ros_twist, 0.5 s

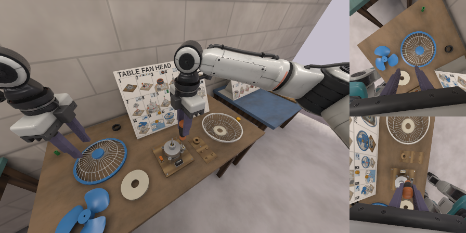R 449 -48 223, 0 0 -100, -90 -43 0, 29. L 380 300 229, 0 0 -100, 100 8 0, 50. Base. Camera 152 -3 567, 73 -3 -68, -4 -100 0

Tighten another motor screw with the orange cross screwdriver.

right_twist: {linear: {x: -0.001, y: -0.001, z: 0.000}, angular: {x: 0.01, y: 0.00, z: -1.97}}
right_gripper: {position: 0.000}
left_twist: {linear: {x: 0.000, y: 0.000, z: 0.000}, angular: {x: 0.00, y: 0.00, z: 0.00}}
left_gripper: {position: 0.050}
cmd_vel: {linear: {x: 0.000, y: 0.000}, angular: {z: 0.000}}
